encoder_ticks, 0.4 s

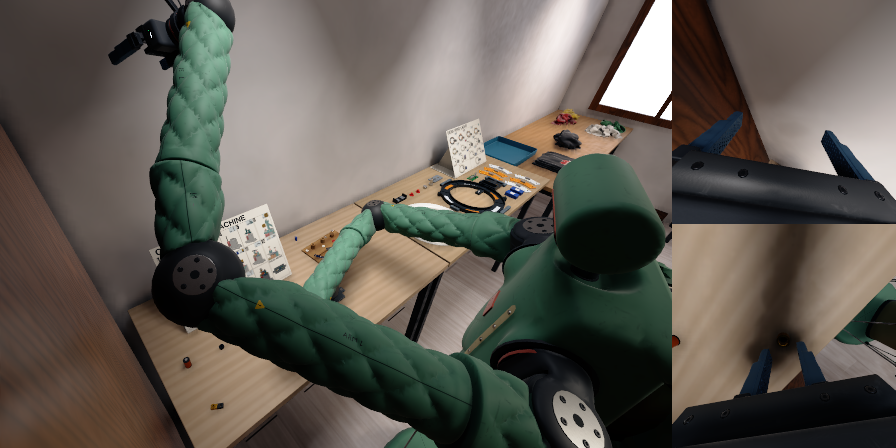R joints 70 20 -91 113 -110 91 -27, 580 104 39, 0 -1 -100, -86 -51 0, 36. L joints 109 18 -67 70 42 -90 37, 1009 77 789, 87 18 -47, 7 -97 -24, 110. Torso joints 748. Base. Camera 297 570 950, 33 -73 -60, -89 -46 6
2850,2279,1015,3338,792,3080,1738,36,3286,2253,1289,2850,2528,1028,2469,110,748,0,0,2048

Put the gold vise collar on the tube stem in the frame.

2847,2279,1013,3336,788,3076,1740,36,3286,2253,1288,2850,2528,1028,2469,110,748,0,0,2048
